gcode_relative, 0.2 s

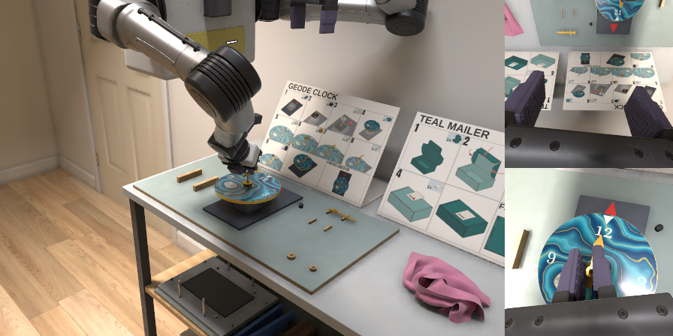R 171 39 139, -26 66 -70, 93 37 0, 12. L 275 145 503, 1 -5 -100, -98 18 -2, 94. Base. Camera 1006 -779 670, -64 64 -42, 70 71 1

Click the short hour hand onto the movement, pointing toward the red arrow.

T1 G91 G1 X0.3 Y0.4 Z-4.3 A0.0 B0.0 C0.0 S8.4
